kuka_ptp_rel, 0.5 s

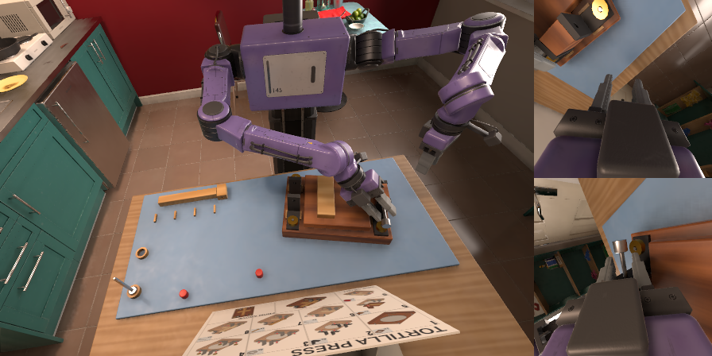R joints 85 3 87 72 67 45 -104, 571 209 106, 33 65 -68, -9 -70 -71, 32. L joints 131 69 56 110 -41 -109 -68, 463 335 169, 0 0 -100, -65 76 0, 38. Torso joints 766. Base. Camera 950 -42 709, -65 -8 -76, -1 100 -9

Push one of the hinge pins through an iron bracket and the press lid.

R: PTP_REL {A1 -2.86, A2 -5.06, A3 5.91, A4 -16.84, A5 18.67, A6 8.13, A7 -29.92}
L: PTP_REL {A1 -0.09, A2 -0.06, A3 0.00, A4 -0.14, A5 -0.02, A6 0.07, A7 -0.12}
